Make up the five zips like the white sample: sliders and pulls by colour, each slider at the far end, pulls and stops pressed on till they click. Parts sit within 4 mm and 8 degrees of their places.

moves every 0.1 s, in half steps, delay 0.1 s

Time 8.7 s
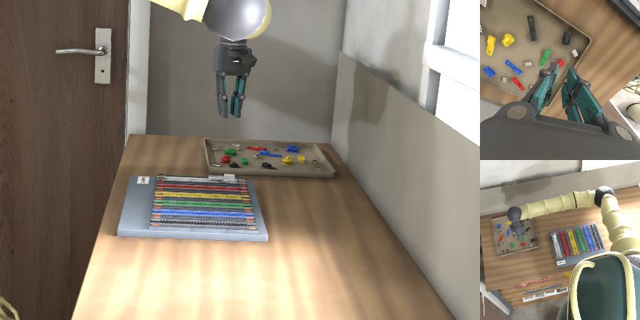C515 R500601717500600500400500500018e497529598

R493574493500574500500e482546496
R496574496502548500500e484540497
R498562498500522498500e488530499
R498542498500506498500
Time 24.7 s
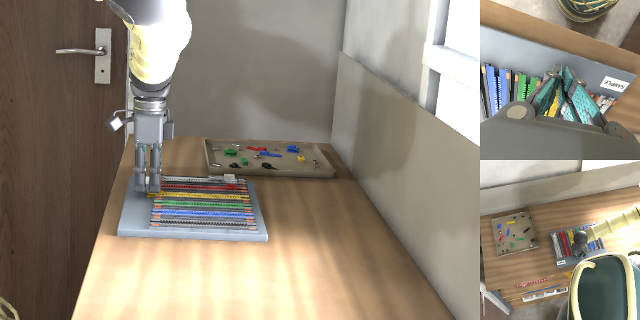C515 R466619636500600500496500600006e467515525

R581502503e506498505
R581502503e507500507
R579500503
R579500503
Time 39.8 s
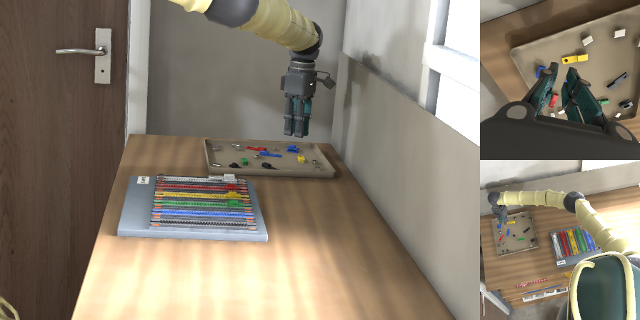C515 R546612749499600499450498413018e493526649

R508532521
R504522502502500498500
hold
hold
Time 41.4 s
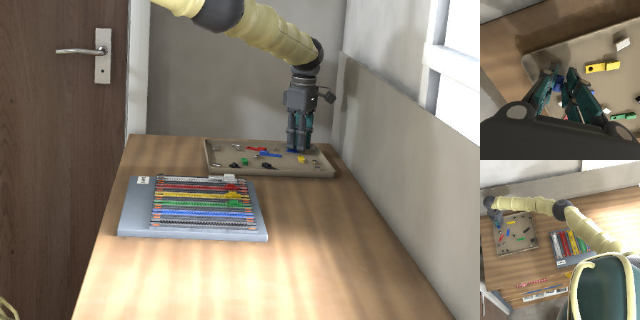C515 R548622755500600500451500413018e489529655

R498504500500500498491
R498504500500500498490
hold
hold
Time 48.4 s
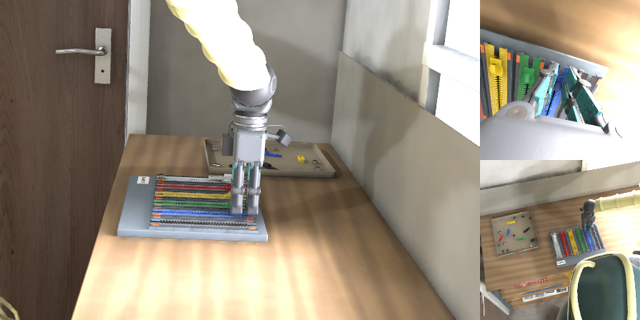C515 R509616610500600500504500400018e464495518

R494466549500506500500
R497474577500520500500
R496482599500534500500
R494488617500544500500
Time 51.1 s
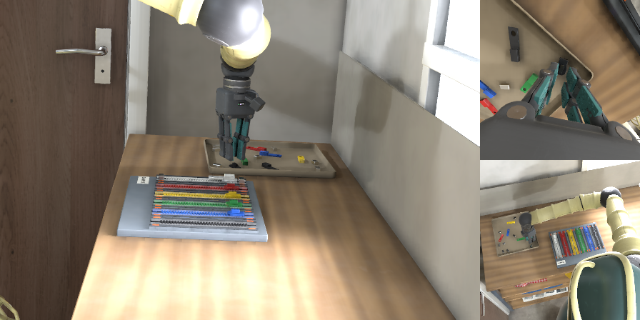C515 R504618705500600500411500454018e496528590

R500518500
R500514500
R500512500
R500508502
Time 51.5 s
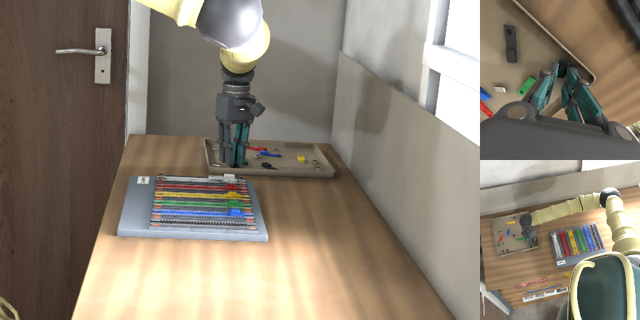C515 R504622705500600500412500453018e495529591

hold
hold
R500504500500500500491
R498504500500500500491
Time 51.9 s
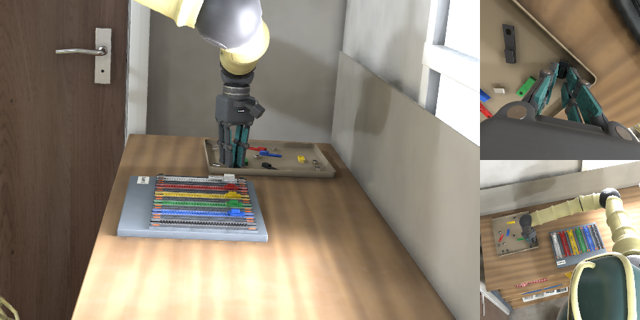C515 R504622705500600500412500453018e495529591

R498504500500500500491
R500504500500500500491
hold
hold
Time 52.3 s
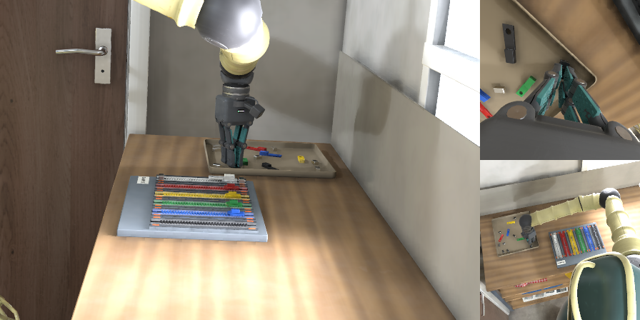C515 R504622705500600500412500453006e495529591

hold
hold
R500482498
R497462494500498500500e503486486
R488446473500496500500e501478464
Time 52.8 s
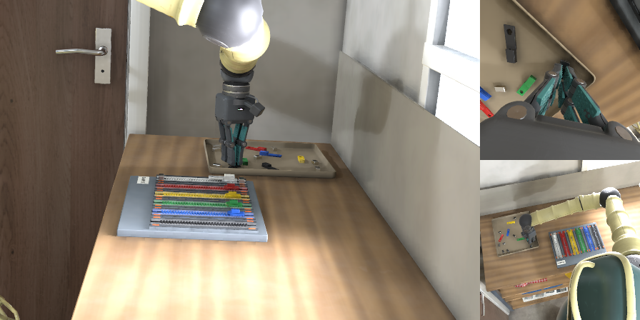C515 R503617704500600500412500452006e496527590

R473448444500492500500e497470442
R462458413500480500500e488466411
R450474390498466502500e479464393
R445488378498460502500e470464386
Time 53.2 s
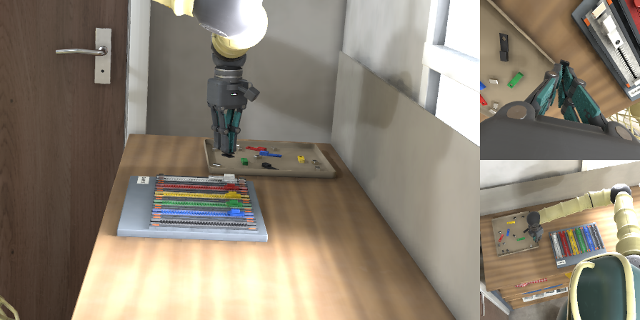C515 R496609688501600500420501440006e493521572

R445494374498458500500e464462385
R443500372498458500500e456464385
R443500372498458502500
R443500374498456502500
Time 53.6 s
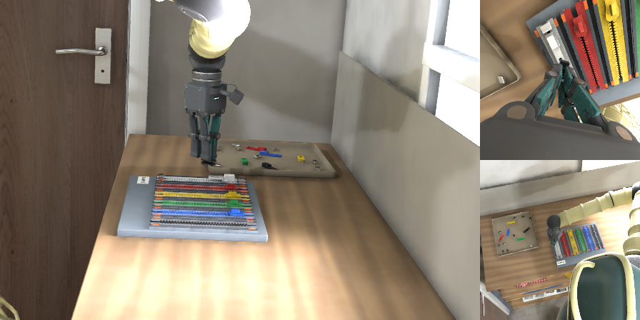C515 R483609657501600500445500416006e484512547

R443500374498456502500
R443500374498458500500
R443500374500458500500
R443500374500458500500
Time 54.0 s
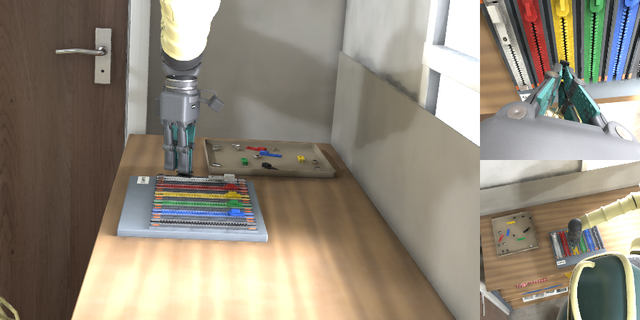C515 R471609630501600501475501403006e470500525

R443502374498458502500
R443504376498460502500
R448506382498466500500
R455512397500480500500
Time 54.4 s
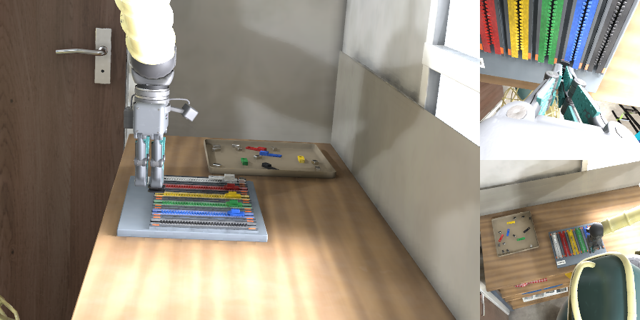C515 R460610607500600500500500400006e450487506

R461518417500492500500
R475524446
R487524471
R495516488498500502500e511492509
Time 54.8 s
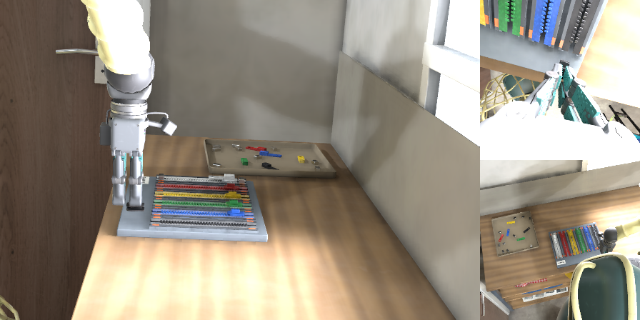C515 R454615593500600500503500400006e442481501

hold
hold
hold
R500498502
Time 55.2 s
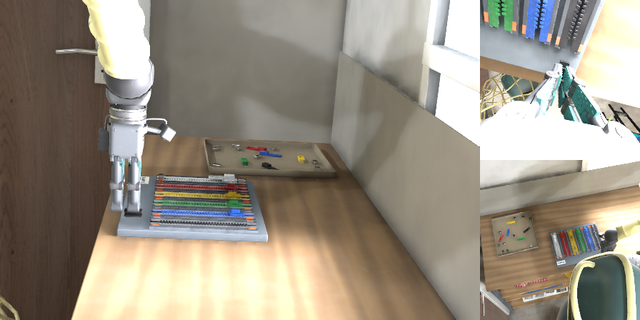C515 R454615593500600500504500400006e443481501

hold
hold
R502498504
hold
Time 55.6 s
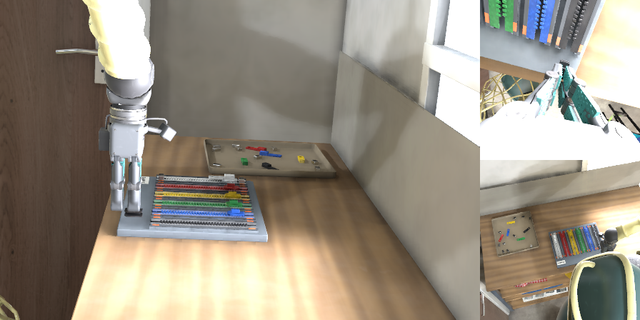C515 R455615594500600500504500400006e444481502

hold
R498500500
hold
R498504500
R498514498
R500518496
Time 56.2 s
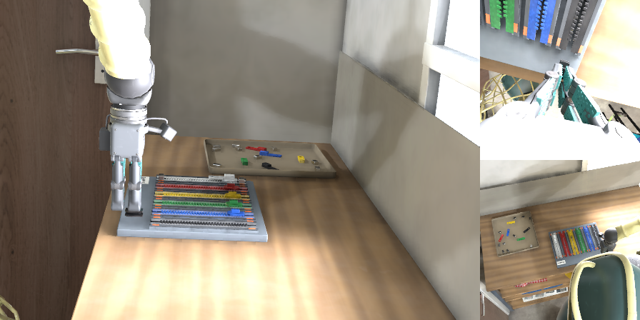C515 R454616593500600500504500400006e444481502

R500516498
R500512500
R498508502
R506502501
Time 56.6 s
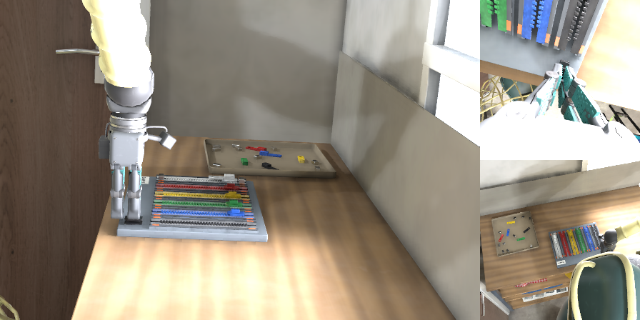C515 R455619593500600500504500400006e446483503

R520502502
R538502503
R556502501
R570502502
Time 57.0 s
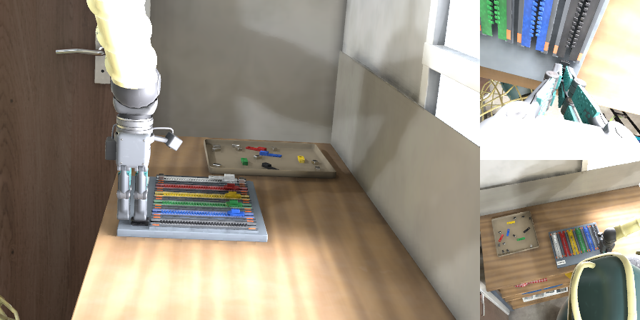C515 R460619593500600500504500400006e447483503

R577500503
R579500503
R578500501
R578500501500500498500
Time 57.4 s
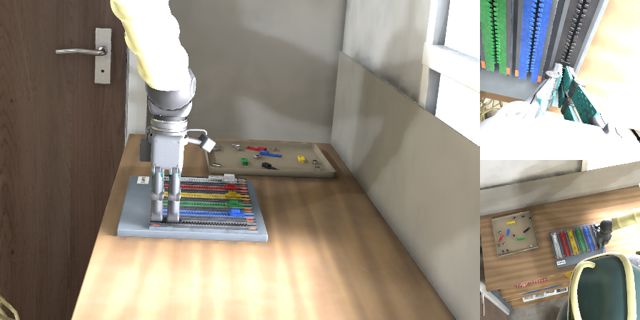C515 R479619594499600500504500400006e450486505

R578498501
R576498501
R572498502
R560496501
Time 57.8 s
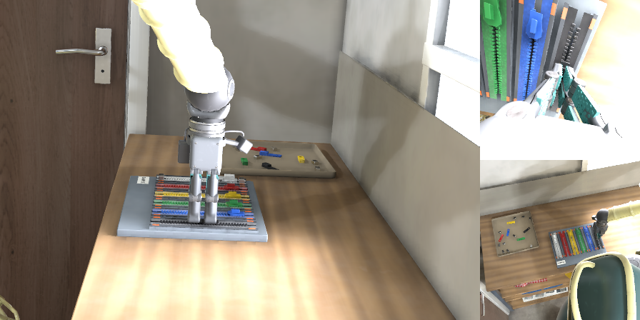C515 R493619595500600501504501400006e454489508

R542496500
R526496500
hold
hold
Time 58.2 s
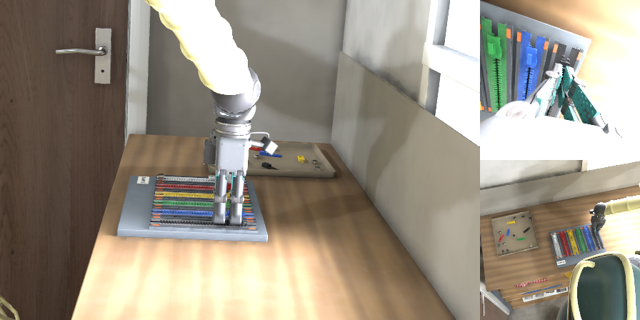C515 R501619595500600500504500400006e455490510

hold
R500496498498500498514
R500496498498500498512
R500496498500500500500
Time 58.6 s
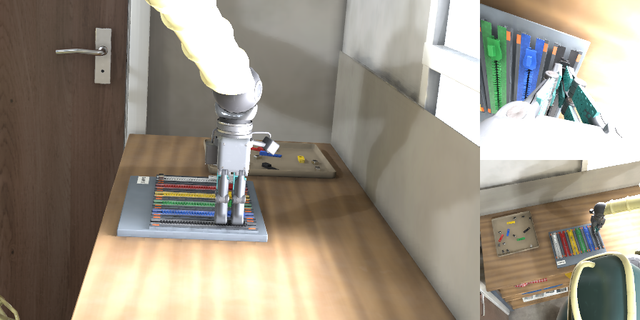C515 R501619595500600500504500400017e455490510

hold
R498490502
R499472506
R502462518
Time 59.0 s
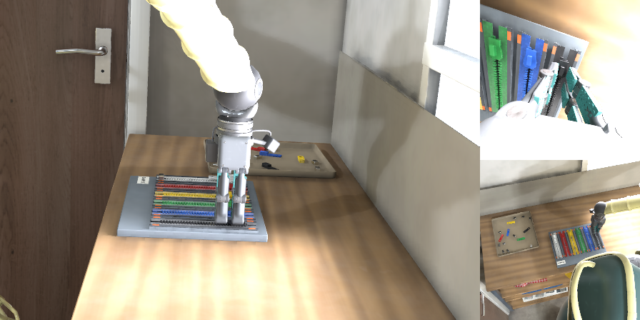C515 R501616595500600500504500400018e454489509

R503466536
R505474562500502500507
R509480584500506500500
R513486605500510500500
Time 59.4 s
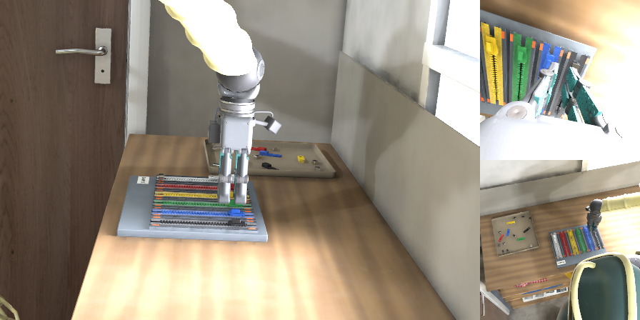C515 R503610610500600500501500400025e459491513

R515490623500514500500e568546568
R513494633500516500500e571556580
R514500637500516500500
R516498639500516498500
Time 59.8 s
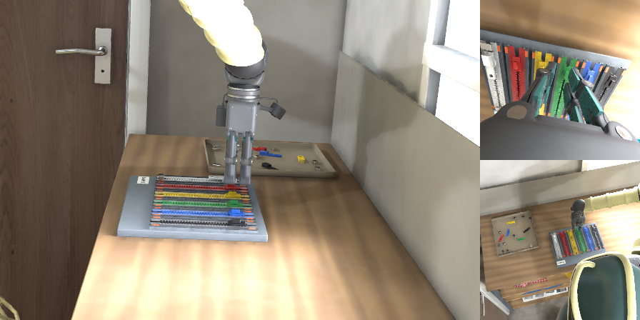C515 R506609635500600500491500400025e474502530

R516498637500516498500
R514498637500516500500e559548605
R514498637500518500500
R514500637500518500500
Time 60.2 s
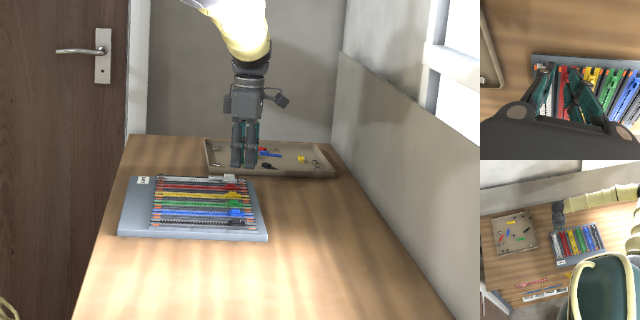C515 R510609668499600499477499403025e488512553

R516498637502516498500
R514498637502516498500e536534619
R514498637502516498500e530532622
R514500637500516500500e525528624
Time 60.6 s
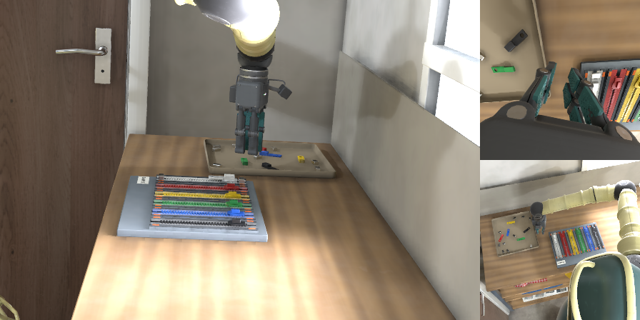C515 R513609694500600500466500406025e496519580

R516498637500518500500e519524629
R516500637502518498500e511524628
R516500635502516498500e505518628
R516502635502514498500e497518631
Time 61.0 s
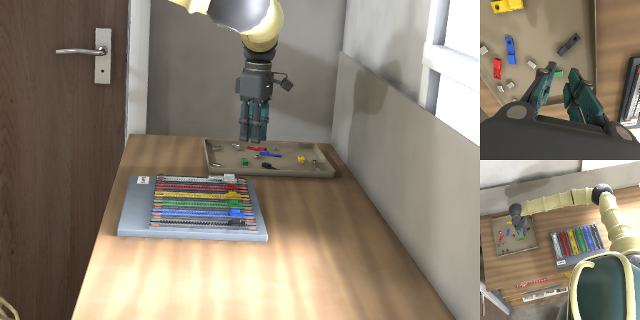C515 R517609727499600500453499412025e499524609

R516506635502514498500e489518631
R512516621500510498500e482518624
R511526599
R508532570502502498500
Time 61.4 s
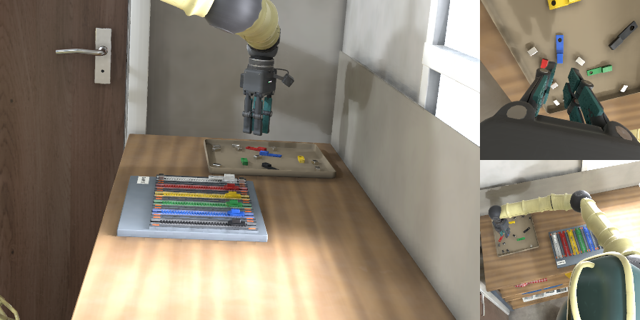C515 R519612750499600499448499414025e496527636

R505534536
R505528512
hold
hold
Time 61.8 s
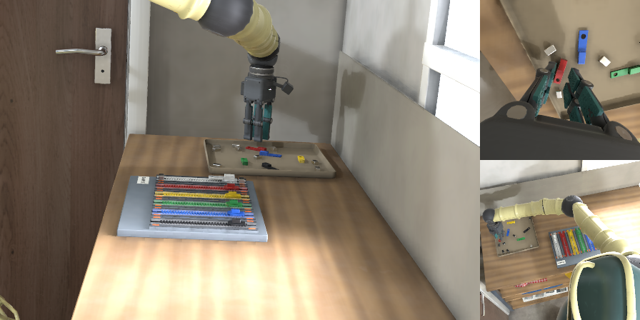C515 R520618755500600500448500415025e493530642

hold
hold
hold
R498500496
R498500496
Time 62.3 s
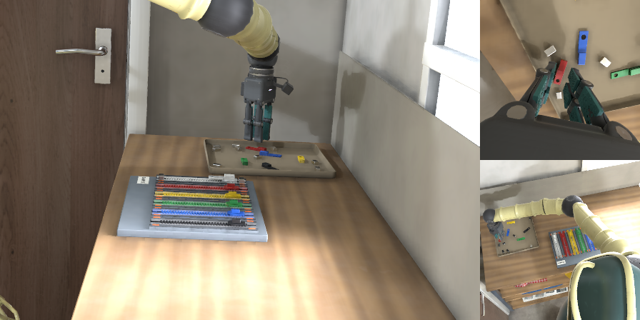C515 R520618755500600500448500415025e493530641

hold
hold
R500510504
R500520504
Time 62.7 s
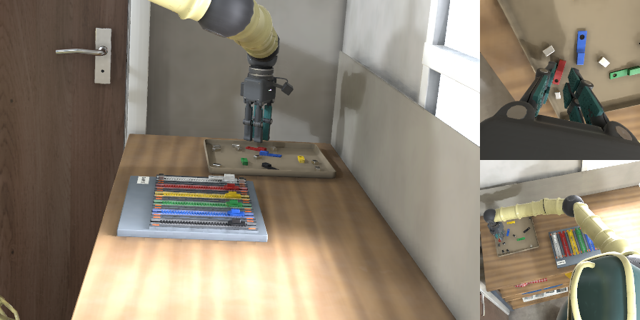C515 R520618754500600500448500415025e493530642

R500524502
R500520502
R500514500
R498508500
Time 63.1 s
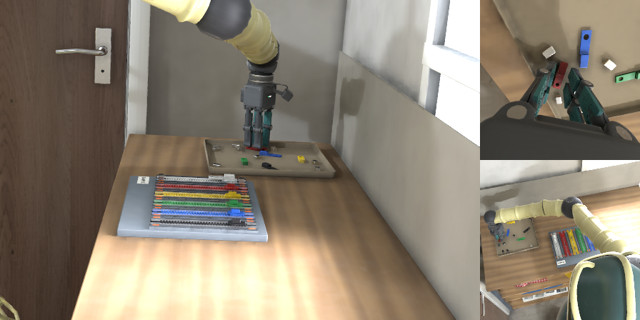C515 R520623755500600500448500415025e492532643

hold
hold
R500500500500500500475
hold
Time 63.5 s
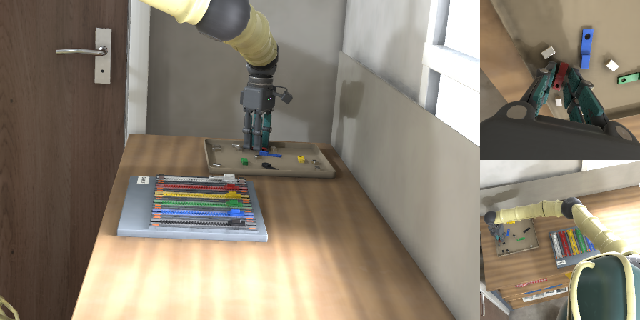C515 R520623755500600500448500415025e492532643

hold
hold
hold
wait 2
R500480500
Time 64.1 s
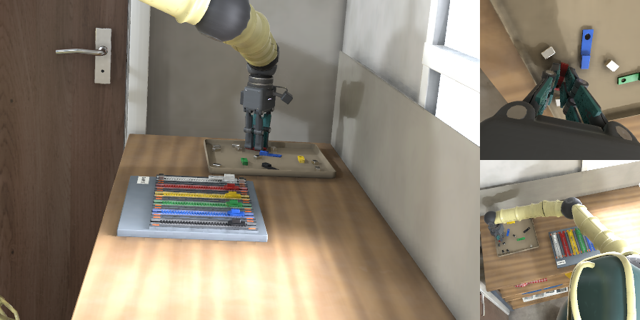C515 R520623755500600500448500415012e492532643

R497458494
R494442472500498500500e519478458
R489444445500494500500e522478430
R482456411500486500500e524478400
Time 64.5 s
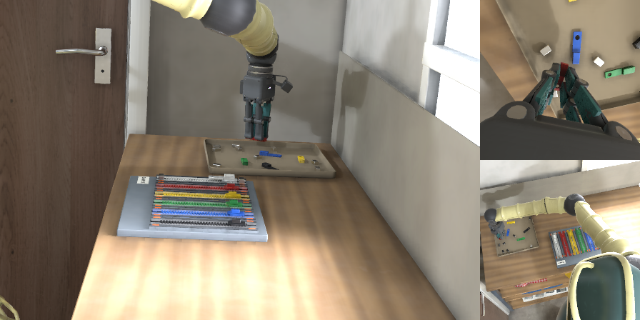C515 R518612747501600501451501413012e496528634

R476470384498480502500e520482378
R473486370498476502500
R472496366498474502500
R472500366498474502500
